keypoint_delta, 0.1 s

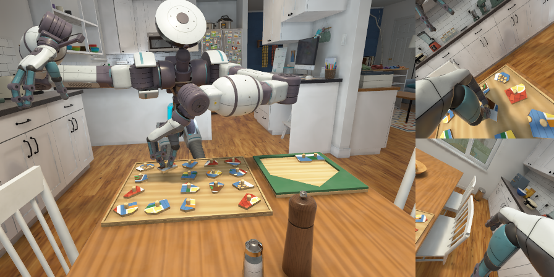R -530 95 780, 1 100 0, -29 0 -96, 119, tips 21 -14 152, 30 130 154, 6 130 155. L -164 337 784, 1 100 1, 100 -1 -1, 0, tips 21 -42 153, 24 -70 155, 9 -54 85. Base. Camera 407, -1 31 95, 100 4 0

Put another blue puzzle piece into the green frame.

R501500500499500501499499501t500500500 L540488510500500504500500496t501491497i501508497m500500497 B500500500
